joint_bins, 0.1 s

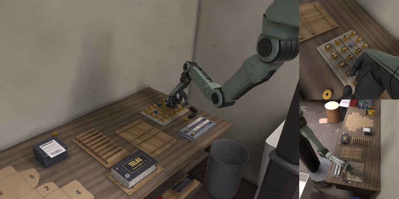R joints 14 31 70 15 -96 -41, 636 -81 53, -41 -10 -91, 77 50 -40, 16, tips 22 32 129, 23 81 130, 8 52 89, -13 48 80. Torso joints 756. Base. Camera -426 928 899, 71 -52 -48, -57 -82 3

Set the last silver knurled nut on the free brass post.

138 133 116 139 138 110 35 128 128 128 128 128 128 128 128 128 128 128 128 128 128 128 128
